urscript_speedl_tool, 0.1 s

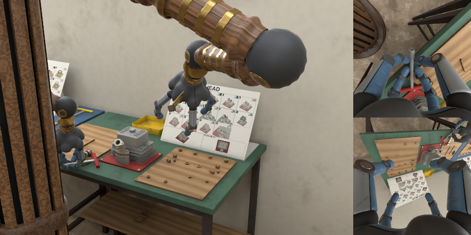R 19 488 1295, -16 82 55, -22 -58 79, 129, tips 0 -75 179, 74 0 179, 0 74 179, -74 0 179. L -440 793 1521, -10 96 27, -89 -21 40, 27, tips 0 23 179, 23 0 179, 0 -23 179, -24 0 179. Base. Camera 807, 0 36 93, 100 0 0

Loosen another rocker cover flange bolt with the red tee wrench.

speedl(in_tool([0.000, 0.000, 0.000, 0.00, 0.00, 0.00]), a=5) # right
rq_move(86) # right
set_thumb([0.000, 0.000, 0.000]) # right
set_index([0.000, 0.000, 0.000]) # right
set_middle([0.000, 0.000, 0.000]) # right
set_ring([0.000, 0.000, 0.000]) # right
speedl(in_tool([0.001, 0.004, 0.014, 0.00, 0.00, 0.00]), a=5) # left
rq_move(220) # left
set_thumb([0.000, 0.000, 0.000]) # left
set_index([0.000, 0.000, 0.000]) # left
set_middle([0.000, 0.000, 0.000]) # left
set_ring([0.000, 0.000, 0.000]) # left
set_base([0.000, 0.000, 0.00])
